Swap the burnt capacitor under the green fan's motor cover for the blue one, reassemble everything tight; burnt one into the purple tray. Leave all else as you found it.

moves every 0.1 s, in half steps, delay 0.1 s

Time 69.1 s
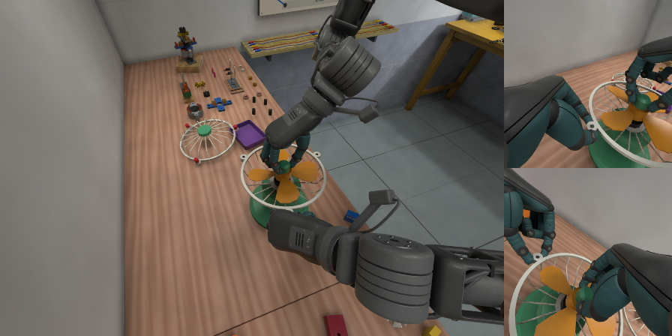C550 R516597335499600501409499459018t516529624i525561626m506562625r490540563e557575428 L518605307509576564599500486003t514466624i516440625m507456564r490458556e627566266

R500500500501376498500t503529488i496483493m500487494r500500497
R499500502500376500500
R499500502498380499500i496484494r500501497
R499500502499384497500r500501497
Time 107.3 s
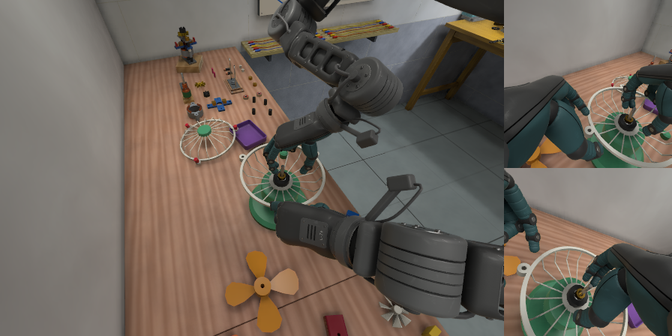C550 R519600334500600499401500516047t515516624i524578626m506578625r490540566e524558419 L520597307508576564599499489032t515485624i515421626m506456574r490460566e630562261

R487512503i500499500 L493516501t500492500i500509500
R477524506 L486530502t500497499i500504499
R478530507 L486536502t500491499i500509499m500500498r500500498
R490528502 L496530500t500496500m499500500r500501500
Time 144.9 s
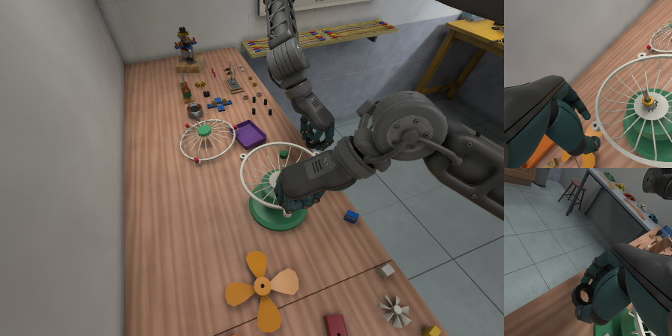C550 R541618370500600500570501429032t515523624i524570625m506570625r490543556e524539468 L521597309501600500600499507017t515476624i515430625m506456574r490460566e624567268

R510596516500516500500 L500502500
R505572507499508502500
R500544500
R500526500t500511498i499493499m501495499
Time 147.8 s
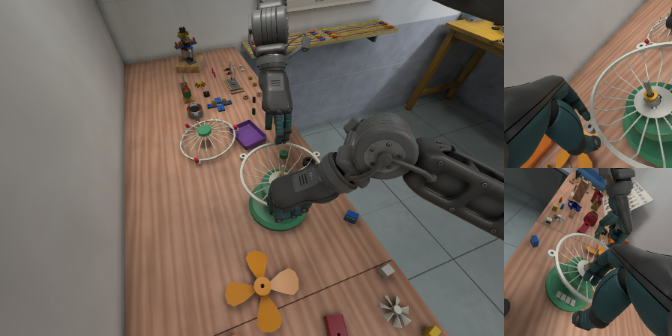C550 R514595361500600500506500400052t515514624i523580626m506581626r490540566e522532472 L518604309501600500600499503017t515475625i515431626m506457574r490460566e622568269

hold
hold
hold
L498500499
hold
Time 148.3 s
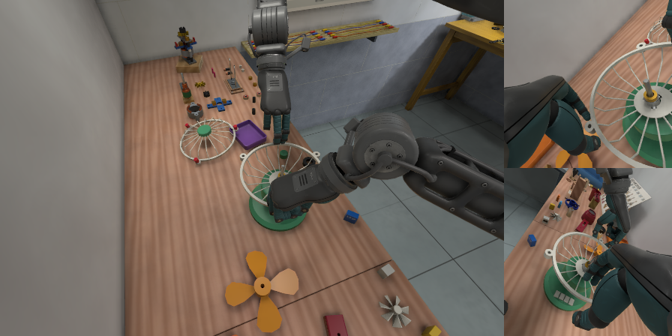C550 R514595361500600500506500400052t515514624i523580626m506581626r490540566e522532472 L518604309501600500600499503017t515475625i515431626m506457574r490460566e622568269

hold
hold
Rt500506500i500494500m500493500
Rt500512500i500488500m500487500
Rt500512500i500488500m500487500
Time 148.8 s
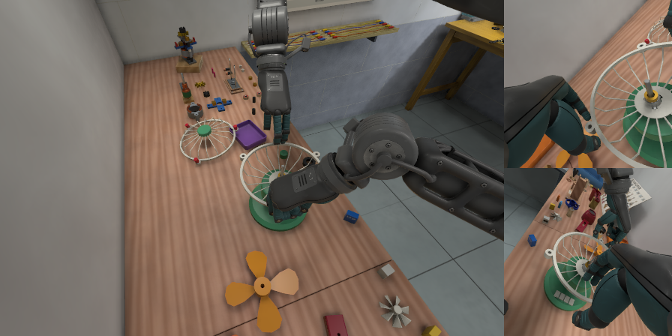C550 R514595361500600500506500400046t515516624i523577626m506577626r490540566e522532472 L518604309501600500600499503017t515475625i515431626m506457574r490460566e622568269

Rt500510500i500494500m500494500
Rt500503500i500495500m500496500
Rt500503500
Rt500502499i500496499m500496499
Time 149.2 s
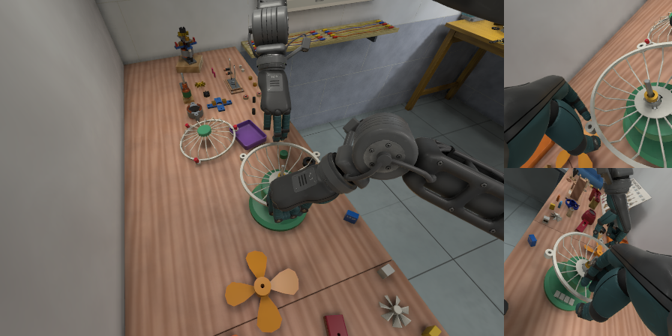C550 R514595361500600500506500400025t515527624i523567626m506567626r490540566e522532472 L518604309501600500600499503017t515475625i515431626m506457574r490460566e622568269

Rt499500500i500499500m500499500
R499504497t500501500
R503516490500504500500m500501500
R506530483500508500500
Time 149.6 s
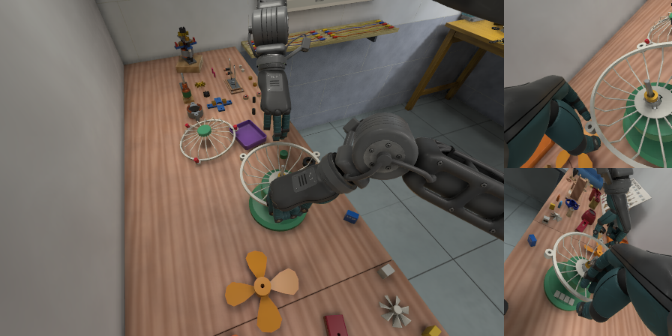C550 R514596361499600500506500400022t515528624i523565626m506565626r490540566e522532472 L518604309501600500600499503017t515475625i515431626m506457574r490460566e622568269

R507536486
R503534495
R498520499
hold
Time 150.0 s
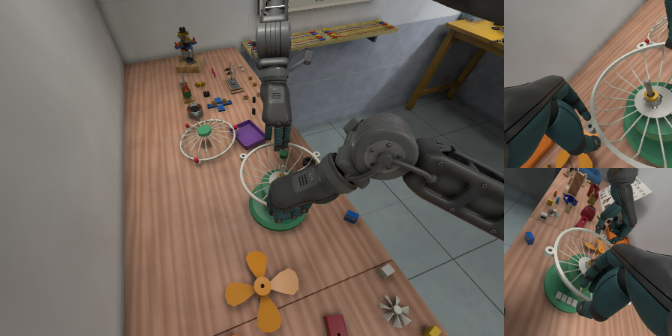C550 R515603358500600500503500400022t515528624i523565626m506566625r490540566e523537470 L518604309501600500600499503017t515475625i515431626m506457574r490460566e622568269

R500500500
hold
Rt500505500i500494500m500495500 Lt500494500i500507500
hold
Rt500505500i500493500m500495500 Lt500494500i500507500
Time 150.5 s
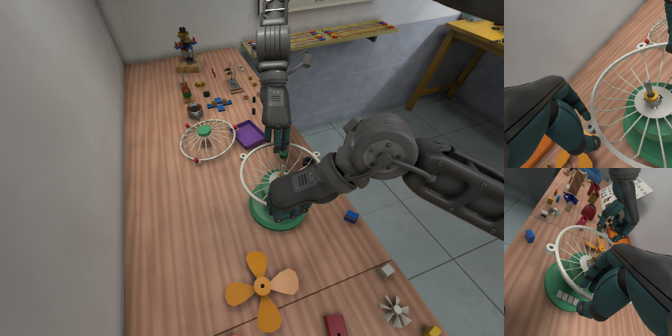C550 R515603358500600500503500400018t515530624i523563626m506563626r490540566e523537470 L518604309501600500600499503013t515473625i515434626m506457574r490460566e622568269

Rt500504500i500493499m500494500 Lt500495500i501507500
Rt500504500i500493500m500495500 Lt500495500i501507500
Rt500504500i500494500m500494500 Lt500500499i501504499
Rt500504500i500499500m500494500 Lt500493498i501508497m500500499r500500499
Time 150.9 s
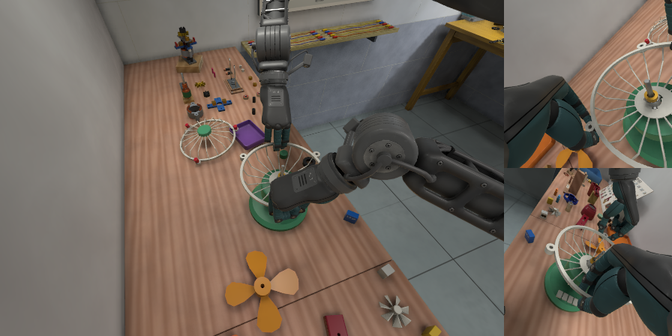C550 R515603358500600500503500400007t515535624i524556626m506557626r490540566e523537470 L518604309501600500600499503006t515469625i516440627m506457574r490460566e622568269

Rt500505500i500500499m500494500 Lt501486495i502514494m500500497r500500497
Rt500506498i499493498m500497498 Lt502481494i503517494
Rt501512496i498489497m499495496r500500498 Li503516494m500500497r500500497
R500498500t501517493i497487496m499492494r500500497 L501498503t502488496i502511496m500500497r500500497
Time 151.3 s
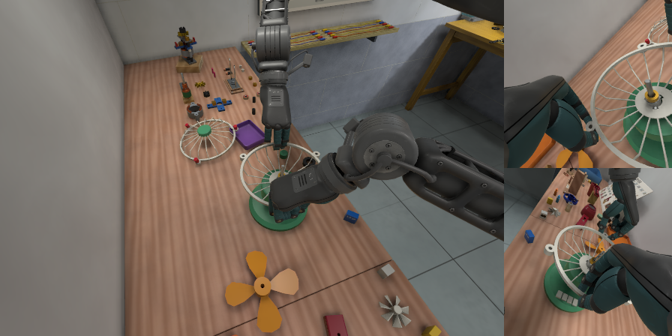C550 R515603358499600500503500400003t515537625i524555626m507555626r490540566e523537470 L518604308501600500600499504003t515467624i516442626m506457571r490460563e622568269

R500488500 L501488503t501493498i501507498m500500497
R499472502r500500497 L499472502m500500497r500500497
R499452502i498490496m499493497r500500497 L499452502t501490497i501509497m500500497r500499497
R495438502 L495438502t501492498i501508497m500500497
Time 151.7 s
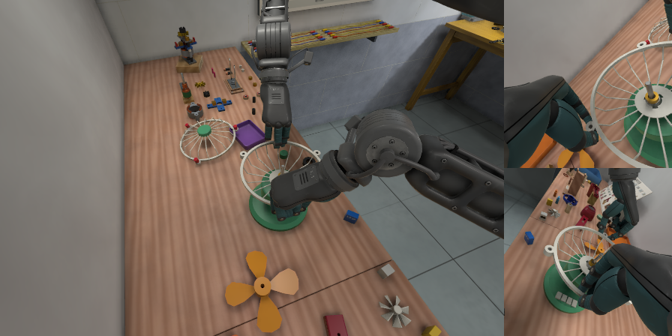C550 R515599358500600500503500400001t515538624i524553626m506554625r490540562e522535470 L518601309501600500600499503004t515468624i516441626m507456568r490460560e621567268

R476426499m499494497r500500497 L476428499m500500497r500499498
R446426495500498500500 L448426496i501507498r500499498
R408450491r500501497 L412450493500498500500m500499498
R381482490500496500500e469488468 L386480490500496500500r500499499
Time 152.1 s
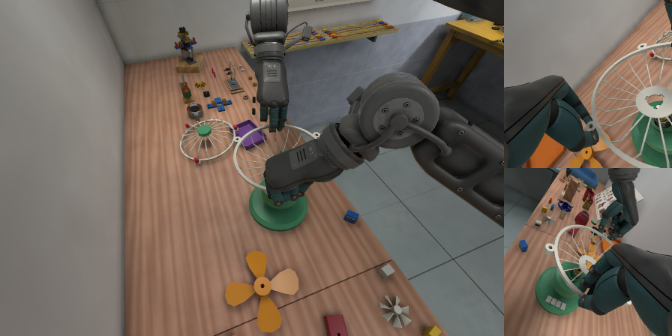C550 R507585358499600500503500400001t515537624i525553626m506554625r490540559e518530469 L511587308501600500600499504005t515468624i516441625m507456565r490458557e608567269

R370506489500496500500e467496458 L377506490
R372520490499496502500r500501499 L379520489500496500500t501490497i501509497
R388552489 L394552492t502488497i502511497m500500499r500499500
R409582493500498500500 L413584493t501486496i502512496
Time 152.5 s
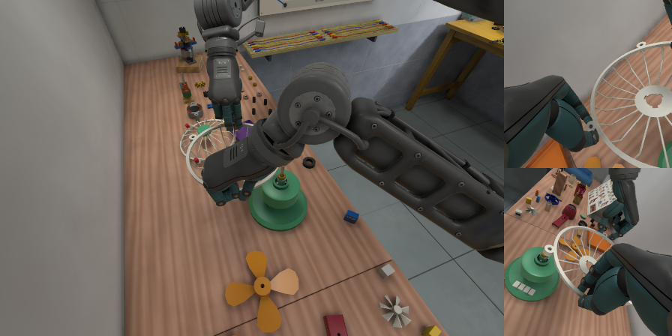C550 R484586356500600500505500400001t515537624i525553626m506554625r490541557e514530462 L489588306502600500600498506005t515468624i516441626m507455564r490458556e592565274

R429606495500498500500r500501499 L430608495499498502500t502485495i503514495
R437614495 L441614496t502484495i503516494e466490523
R442616495501498503500 L445616498501498503500t502483494r500500499e460482516
R449612494 L450612497
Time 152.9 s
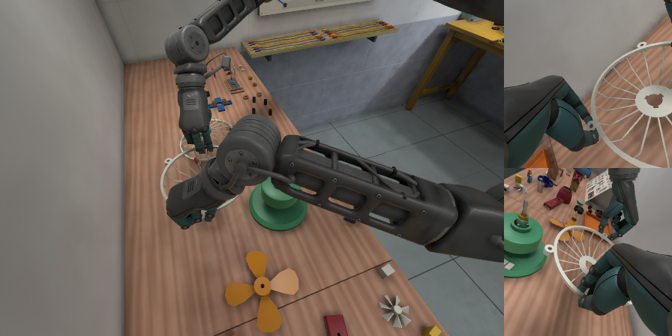C550 R468605355500600500507500400001t515537624i525553626m506553625r490542556e512538450 L473607305502600500600498508004t516467624i517442626m507455563r490457556e583563280

R466596496 L468598497
R485578499 L486578502
R496552500 L496552503
R499530497 L500532500
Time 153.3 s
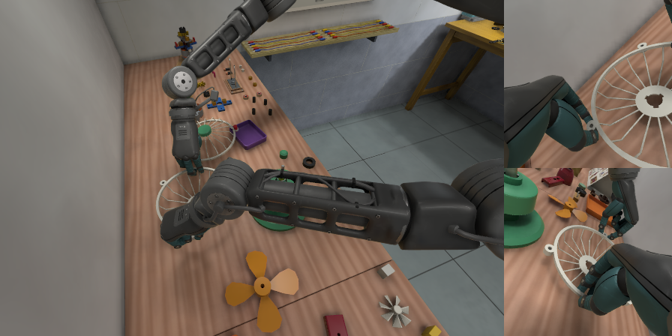C550 R460627354500600500507500400001t515537624i525553626m506553625r490543556e513546436 L466628304502600500600498508003t516467624i517442626m507455563r490457555e575560286

R499518497 L500518500
R501516498500498500500 L502518501
hold
hold
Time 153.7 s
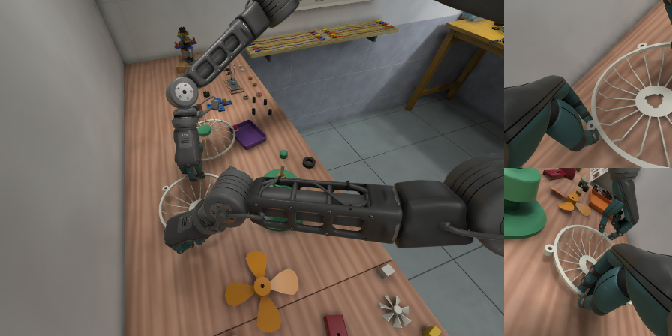C550 R460631354500600500508500400001t515537625i525552626m506553625r490543556e514547434 L466632304501600500600499508003t516467624i517442626m507455563r490457555e575560287

R500502500t502518493m500496498r500501500
hold
Rt501514495i498493497m500497498 Lt502488496i502513495
Rt500505499i499498499m500499499r500499500 L501502503500498500500t500496499i500504499
Rt500499500i500501500m500501500r500499500 Lt500501500i500499500
Rt500497500i500503500m500503500 Lt500503500i500497500
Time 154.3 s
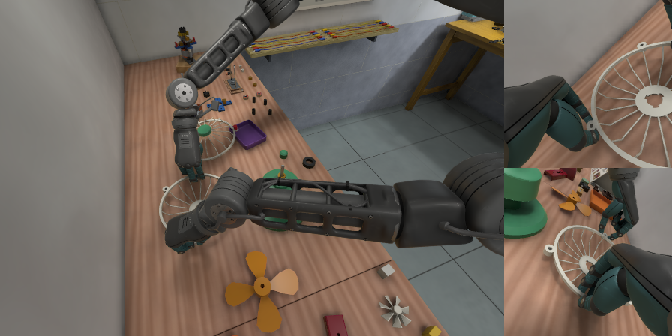C550 R460631354500600500508500400002t515536624i525553626m506554625r490543556e514547434 L466632304501600500600499509004t516468624i517442626m507455563r490457555e575560287

R502498501t500495500i500505500m500505500 L500498500t501504500i500495500
R502488501t500484499i500521499m500516500r500499504 L500488500t500517500i499481499m500500502r500502504
R500472500t500477499i500524499m500523500r500499505 L500474500500502500500t500515500i499483499m500501507r500503506
R505454498t500483500i499521500m500520501r500500507e489478530 L505460498501504498500t499509500i499489499m500500507r500502508
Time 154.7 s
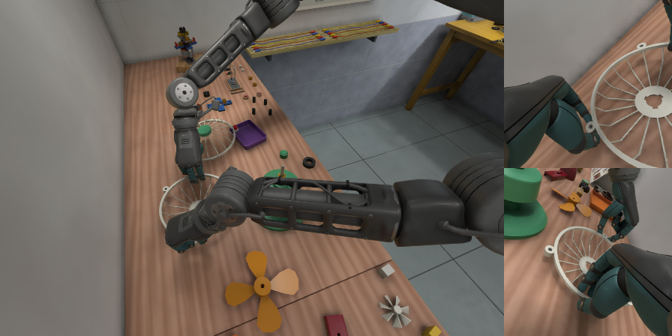C550 R460629354500600500508501400023t515526624i525565626m506564625r490542558e514546435 L466630304501600500600499509020t515478624i516430626m507455564r490458557e575561287

R518442496500502500500t500492500i499510500r500499506 L514450494503506499500t500502500m500500506
R547434488r500499505 L542444488512518499500m500500505r500500504
R579430478500504500500 L571440485521532499500r500500503
R602430469 L594440479524542497500
